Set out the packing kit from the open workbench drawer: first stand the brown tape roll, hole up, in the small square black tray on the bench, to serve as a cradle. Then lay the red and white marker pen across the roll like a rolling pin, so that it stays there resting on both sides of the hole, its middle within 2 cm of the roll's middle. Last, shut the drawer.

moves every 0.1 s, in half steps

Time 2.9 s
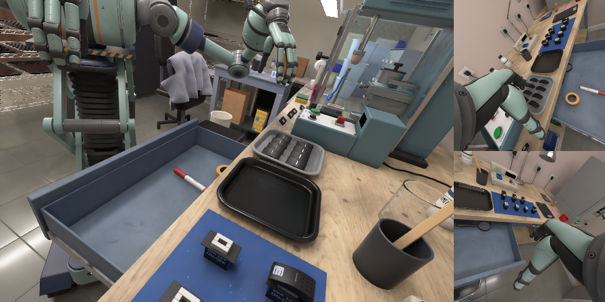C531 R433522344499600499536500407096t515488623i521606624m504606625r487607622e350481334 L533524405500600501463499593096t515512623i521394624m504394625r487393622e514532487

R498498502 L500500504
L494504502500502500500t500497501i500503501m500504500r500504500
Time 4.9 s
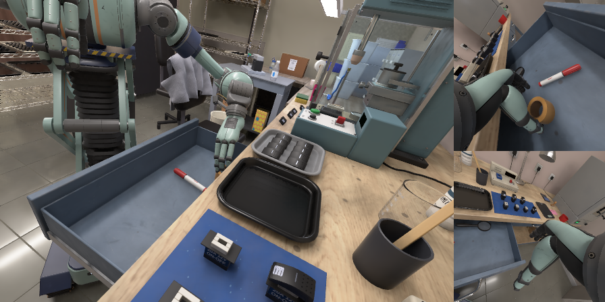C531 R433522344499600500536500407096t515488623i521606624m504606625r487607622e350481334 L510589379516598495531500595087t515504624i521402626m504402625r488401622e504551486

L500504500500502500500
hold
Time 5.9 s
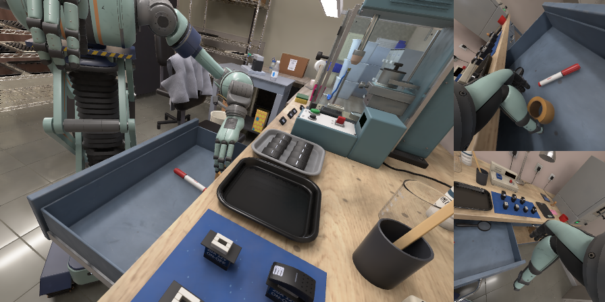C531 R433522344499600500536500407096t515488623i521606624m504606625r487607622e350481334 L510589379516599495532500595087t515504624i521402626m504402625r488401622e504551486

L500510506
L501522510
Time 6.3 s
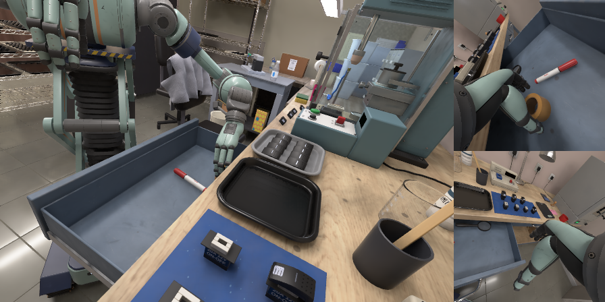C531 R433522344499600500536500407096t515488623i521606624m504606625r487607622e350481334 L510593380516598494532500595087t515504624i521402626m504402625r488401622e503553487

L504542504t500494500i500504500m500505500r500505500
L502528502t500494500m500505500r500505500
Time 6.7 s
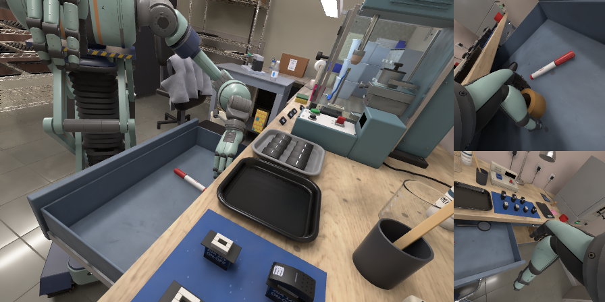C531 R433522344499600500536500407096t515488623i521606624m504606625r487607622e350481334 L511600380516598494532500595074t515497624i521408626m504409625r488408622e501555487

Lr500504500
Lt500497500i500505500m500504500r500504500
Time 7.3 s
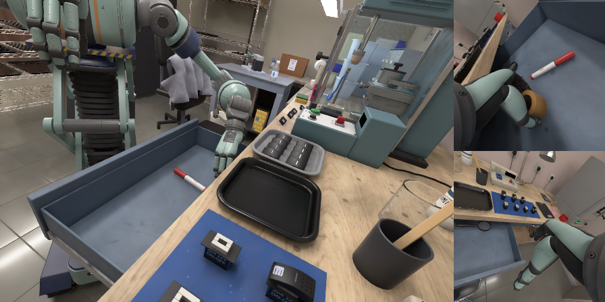C531 R433522344499600500536500407096t515488623i521606624m504606625r487607622e350481334 L511600380516598494532500595060t515491624i521417626m504415625r488416621e501555487

Lt500493500m500501500r500505500
Lt501484499i500507499m500504499
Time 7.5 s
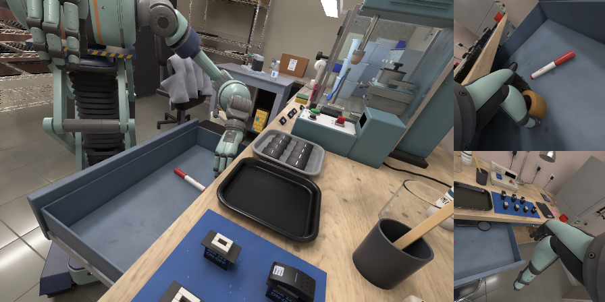C531 R433522344499600500536500407096t515488623i521606624m504606625r487607622e350481334 L511600380516598494532500595059t515491624i521418626m504415625r488420622e501555487

Lt502477498i500510499m500506499
Lt501480498r500503500
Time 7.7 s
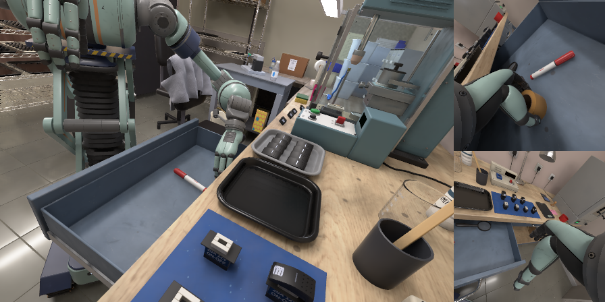C531 R433522344499600500536500407096t515488623i521606624m504606625r487607622e350481334 L511600380516598494532500595057t516489624i521418625m504415625r488420622e501555487

Lt501479497i499512499m500508499
hold
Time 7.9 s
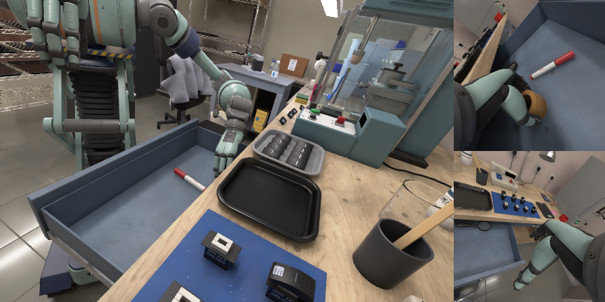C531 R433522344499600500536500407096t515488623i521606624m504606625r487607622e350481334 L511600380516598494532500595057t516489624i521418625m504415625r487420622e501555487

Lr500503500
Lt500479497
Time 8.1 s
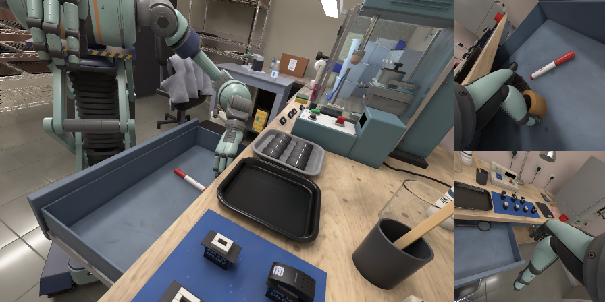C531 R433522344499600500536500407096t515488623i521606624m504606625r487607622e350481334 L511600380516598494532500595057t516489624i521418626m503416625r487420622e501555487

L498496504
L496486504
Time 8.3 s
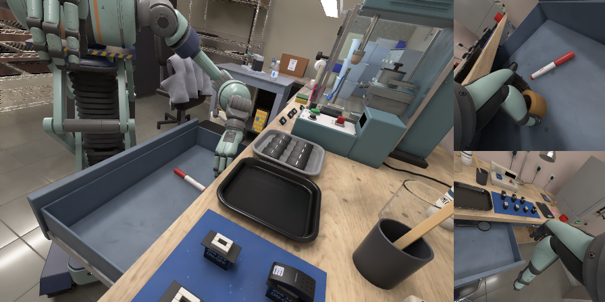C531 R433522344499600500536500407096t515488623i521606624m504606625r487607622e350481334 L511600380516598494532500595057t516489624i521418626m503416625r487420622e501555487

L494472504
L488448499
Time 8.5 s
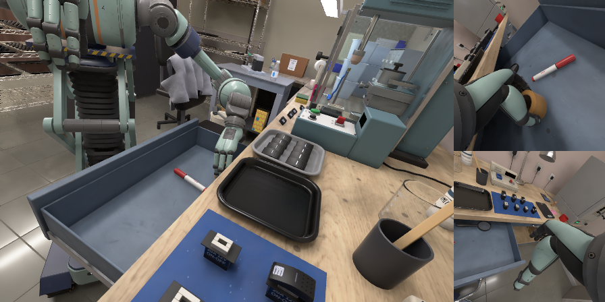C531 R433522344499600500536500407096t515488623i521606624m504606625r487607622e350481334 L510596380516598494532500595057t516489624i521418626m503416625r487420622e501554487

L483426491
L476410478
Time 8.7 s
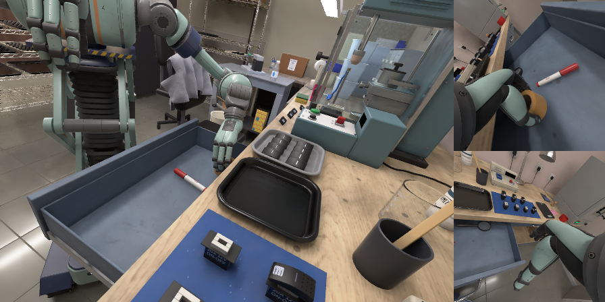C531 R433522344499600500536500407096t515488623i521606624m504606625r487607622e350481334 L508588378517598494532500595057t516489624i521418626m503416625r487420622e504552486

L470404470
L467402463e534488420
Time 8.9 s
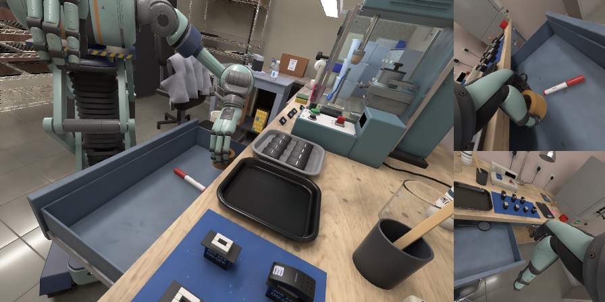C531 R433522344499600500536500407096t515488623i521606624m504606625r487607622e350481334 L505578374517598494532500595057t516489624i521418626m503416625r487420622e507549482

L469402462e531490412
L473404458t499479497r501504499e528490402
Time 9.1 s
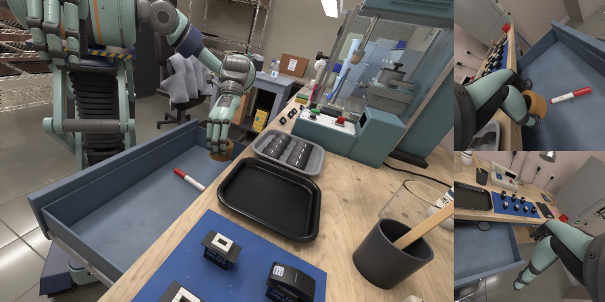C531 R433522344499600500536500407096t515488623i521606624m504606625r487607622e350481334 L502568370517598494532500595057t516489624i521418626m503416625r487420622e510548475

L482406452e522488391
L497414440
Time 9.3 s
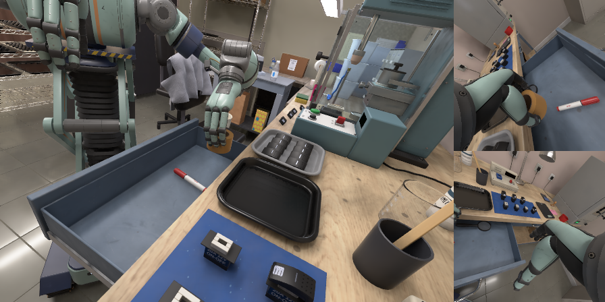C531 R433522344499600499536500407096t515488623i521606624m504606625r487607622e350481334 L500559364517598495532500595057t516489624i521418626m503416625r488421621e513546466

L515426429
L536446421
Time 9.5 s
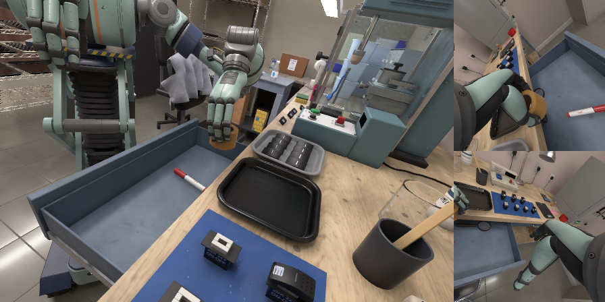C531 R433522344499600499536500407096t515488623i521606624m504606625r487607622e350481334 L502554358517598495532500595057t516489624i521418626m503416625r488421621e514544455

L552464418
L564482421
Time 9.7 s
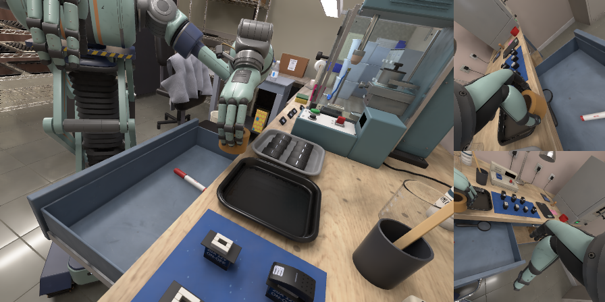C531 R433522344499600500536500407096t515488623i521606624m504606625r487607622e350481334 L509550347516599495532499595057t516489624i521418626m503416625r488421621e515542445

L570494423
L574502425
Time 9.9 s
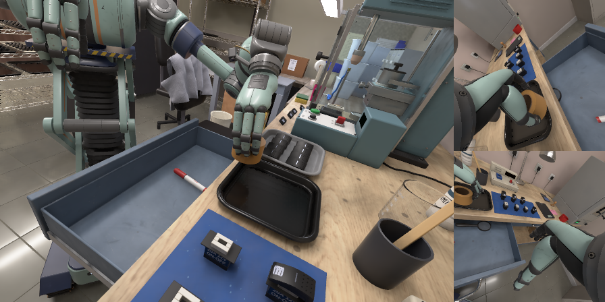C531 R433522344499600499536500407096t515488623i521606624m504606625r487607622e350481334 L516550339516599495532500595057t516489624i521418626m503416625r488421621e514541437

L572506429
L563512439
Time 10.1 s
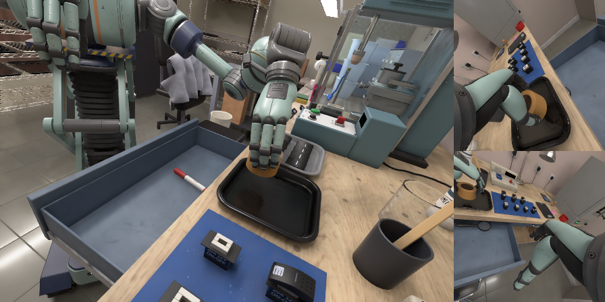C531 R433522344499600499536500407096t515488623i521606624m504606625r487607622e350481334 L522550333516599495532500595057t516489624i521418626m503416625r488421621e513538430

L548518451t498479497i500512499r500503500
L530534474
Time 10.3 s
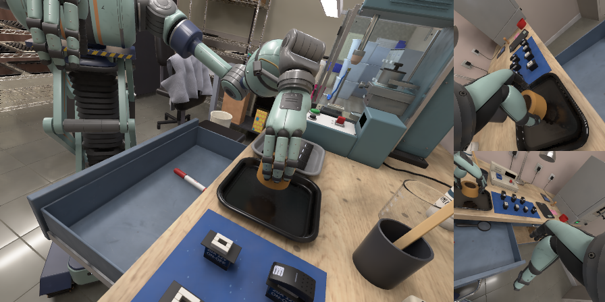C531 R433522344499600500536500407096t515488623i521606624m504606625r487607622e350481334 L528553326516599495532500595057t515489624i521419626m503416625r487420622e511537425

L513544491
L504542502
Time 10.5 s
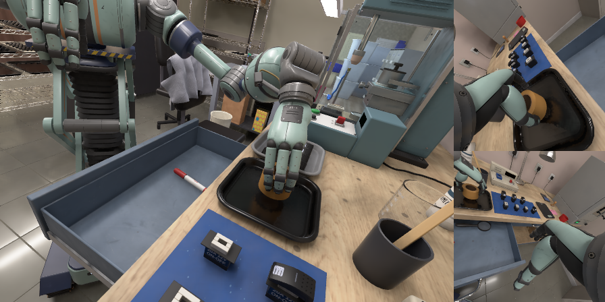C531 R433522344499600500536500407096t515488623i521606624m504606625r487607622e350481334 L529558326516599495532500595057t514489624i521419626m504416625r487420622e511538424

L500528502
L498518502
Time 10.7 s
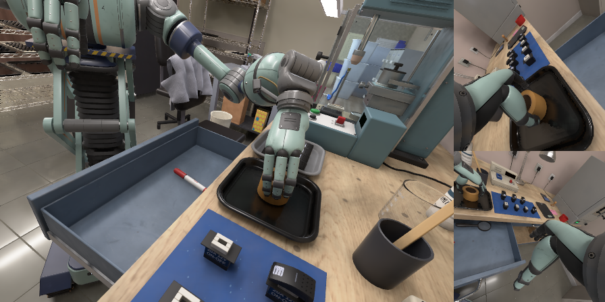C531 R433522344499600500536500407096t515488623i521606624m504606625r487607622e350481334 L530561326516598494532500595057t514489624i521419626m504416625r487420622e510539425

L498512504
L498506504
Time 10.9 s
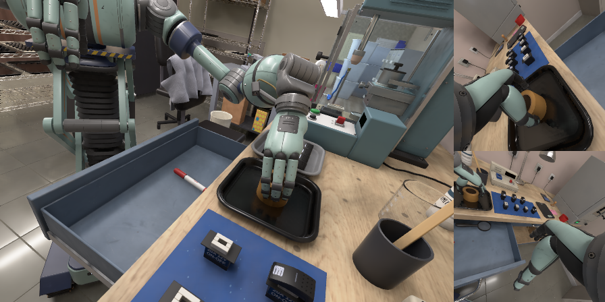C531 R433522344499600500536500407096t515488623i521606624m504606625r487607622e350481334 L529562326517598494532500595057t514489624i521419626m504416625r487420622e510540425

hold
hold
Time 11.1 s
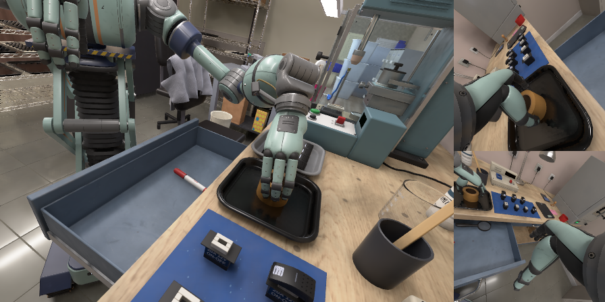C531 R433522345499600499536500407096t515488623i521606624m504606625r487607622e350481334 L529562326517598494532500595057t514489624i521419626m504416625r487420622e510540426

Lt502479497
L498498504
